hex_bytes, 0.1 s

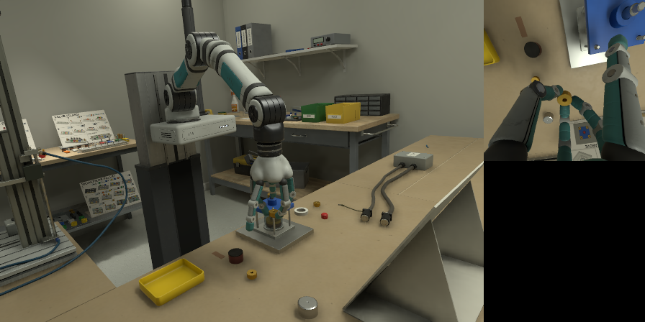R 53 323 734, 0 100 2, 92 1 -39, 20, tips 0 -17 146, 99 -32 140, 11 15 146, -10 15 146, -89 -29 145. Camera 465, -2 25 97, 100 8 0

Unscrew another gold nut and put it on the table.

79C8448A67EF805A6FF81800800800800800800800800800800800800800800800
